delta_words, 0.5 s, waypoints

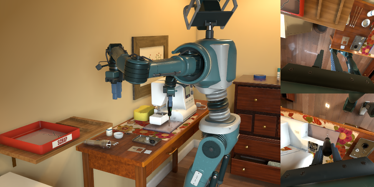R 177 431 1707, 1 96 27, -5 27 -96, 25. L -112 287 1286, 0 100 1, 48 0 88, 24. Base. Camera 1382, 0 21 98, 100 2 0

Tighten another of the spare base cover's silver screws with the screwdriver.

R down 2 cw 62 tipleft 17 close 25 L right 0 tipaway 0 open 1 B499500500
